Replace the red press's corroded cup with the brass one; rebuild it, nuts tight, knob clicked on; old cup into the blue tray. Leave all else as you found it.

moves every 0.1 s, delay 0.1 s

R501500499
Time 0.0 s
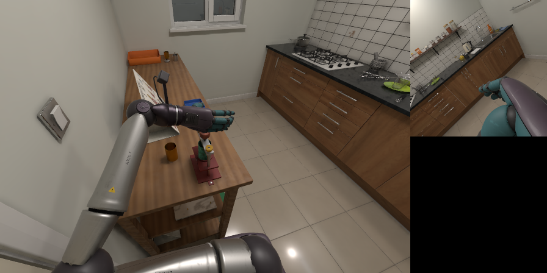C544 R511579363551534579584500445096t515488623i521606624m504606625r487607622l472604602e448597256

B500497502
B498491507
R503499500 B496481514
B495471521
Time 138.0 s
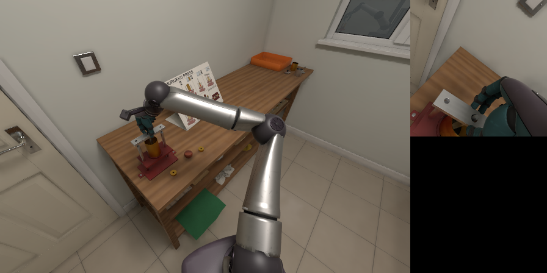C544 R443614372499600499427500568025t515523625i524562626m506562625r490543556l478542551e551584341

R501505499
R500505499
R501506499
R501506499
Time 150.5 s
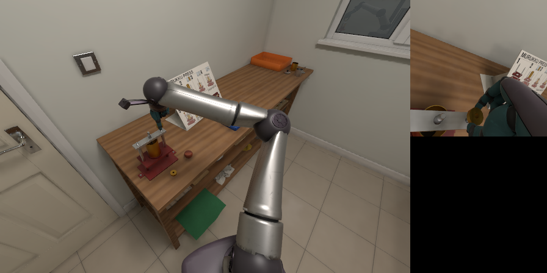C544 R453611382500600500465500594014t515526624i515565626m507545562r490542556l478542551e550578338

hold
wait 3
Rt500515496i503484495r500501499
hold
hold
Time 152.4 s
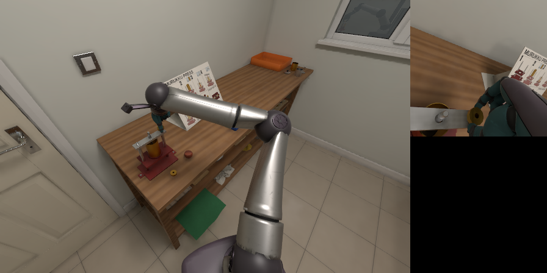C544 R453615382500600500465500594014t515526624i516565626m507545562r490543556l478542551e551579338

hold
Rt501507499i501492498
R502501498t499500500i500501500
R504500491t500498500i500502500e504502500
R508499485t500496500i500504500
R514499485t500492500i500508499m500499503r500499502l500499501
R519499489t500495500m500499507r500497503l500500503
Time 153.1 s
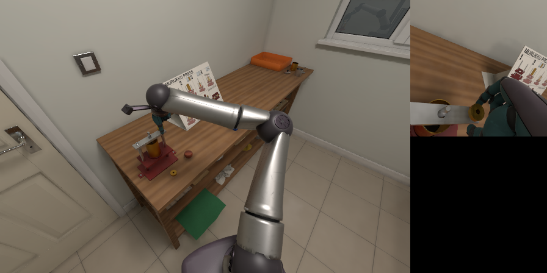C544 R456615379500600500465499594027t514520624i516581626m507544564r490542557l478541552e554579337

R520500491m500498507r500498506l500499503
R516499490t501500500i500492499m500500506r500499504l501498506
R509499487i500491499m500500505
R502499486i500492499r500500502e502500499
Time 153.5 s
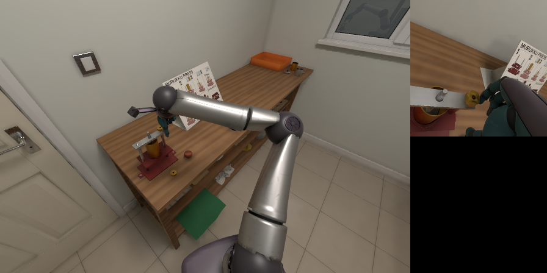C544 R461615376500600500466500594025t515519624i515576625m507543573r490540562l478539558e559578335

R493499486i500494499r500500502l500500502
R487500488i500497500m500500501r500500502
R481499491r500500502
R477500495i501501501r500500502l501500501
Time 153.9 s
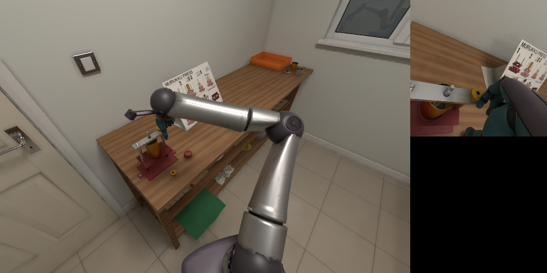C544 R457615372500600500466500594020t515520624i515566624m507543574r490540564l478539559e556577336

R479500502i501505502r500500502
R484501507i500509502
R492501511i500511502e490505506
R500501514i499511501e496506505
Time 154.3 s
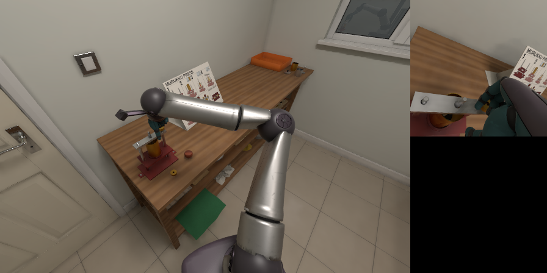C544 R452615374500600500465500594022t515520624i516569625m507543574r490540566l479539560e551577337

R508500514i499511501e504506503
R515499512e510504500
R522499509i498506500e516504498
R524500504i498500500
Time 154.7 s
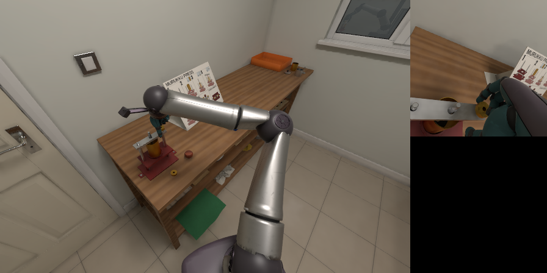C544 R456615378500600500465500594030t515520624i516585626m507543574r490540566l479539560e554579337

R522500497i497494500
R517499491i499492500
R509499488i500491499
R502500487i501492499
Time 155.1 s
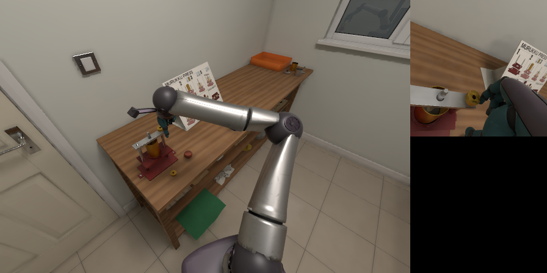C544 R460615376500600500465500594026t515519624i514578626m507543574r490540566l479539560e559578335

R493500487i501494499
R487500488i501495500
R482499492i501498500e483499505
R477499495
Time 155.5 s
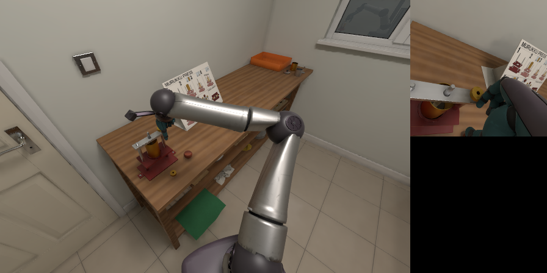C544 R457615372500600500466500594021t515520624i515568624m507543574r490540566l479539560e556577335

R479500502i501505501
R484501508i500508501
R492501512i500510501
R500500514i499511501
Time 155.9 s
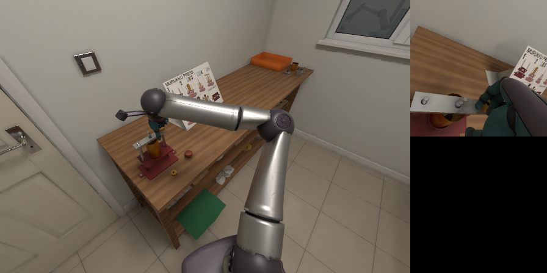C544 R452615374500600500465500594022t515520624i516569624m507543574r490540566l479539560e551577337

R509500514i499510501
R516500512i498508501e510505500
R522500509e516506499
R524500504
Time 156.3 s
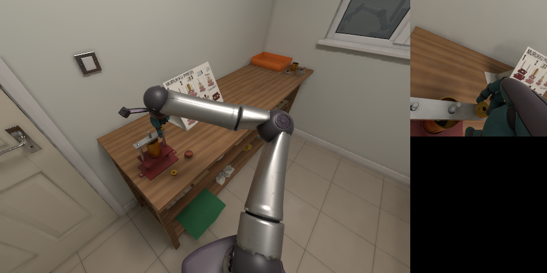C544 R455615378500600500465500594029t515520624i516584626m507543574r490540566l479539560e554578337

R522499497i498494500
R517499492i499491500
R509499488i500491500
R502500487i501492499
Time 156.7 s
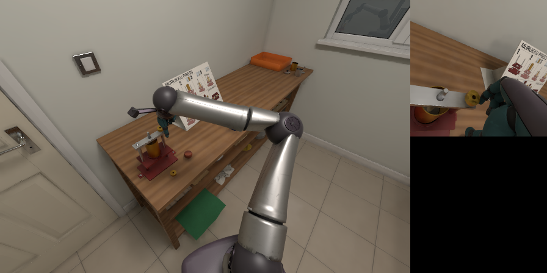C544 R460615376500600500465500594025t515519624i514576626m507543574r490540566l479539560e559578335

R494500487i501494499
R487500488
R481500491i501497500e483499505
R477500495e480501507
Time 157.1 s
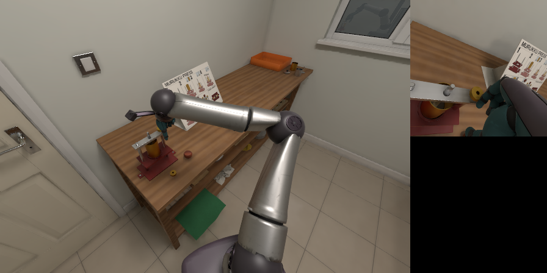C544 R457615372500600500466500594021t515520624i515567624m507543574r490540566l479539560e556577335

R479501502i501506501
R484501508i500509501
R492501512i500511501
R500500514i499511501
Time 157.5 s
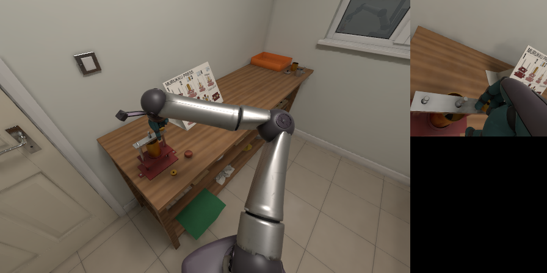C544 R452615374500600500465500594021t515520624i516568624m507543574r490540566l479539560e551577337

R508500514i499511501
R515499512i498509501
R522499509i498507501e516504498
R525499504e519504497
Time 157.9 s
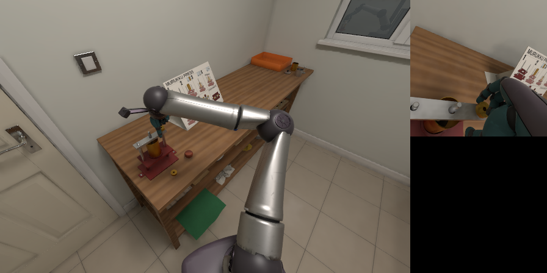C544 R455615378500600500465500594029t515520624i516584626m507543574r490540566l479539560e554578337

R522500497i498495500
R517500492i499491499
R509500489i500491499
R502499487i501492499
